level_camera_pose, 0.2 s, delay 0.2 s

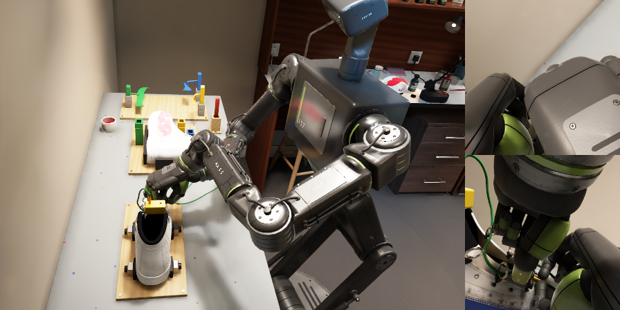R -131 734 828, -50 71 -50, -83 -55 6, 0, tips 18 36 107, 20 53 108, 7 44 67, -10 41 60, -21 40 54. L -123 728 801, -6 98 -20, 99 9 14, 0, tips 17 -39 106, 19 -51 108, 7 -44 64, -10 -41 58, -21 -40 52. Base. Camera 1657, 6 56 83, 99 -11 0
R467683457450571450417445506000t500500500i500500500m500500500r500500500l500500500 L469682450494598480599509514000t500500500i500500500m500500500r500500500l500500500 B500500500

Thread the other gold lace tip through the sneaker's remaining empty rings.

R467683457450571450417445506004t500495500i499506500m500500499 L469682450493598480599509514000t502485491i503515489m500499499r499499499l500500499
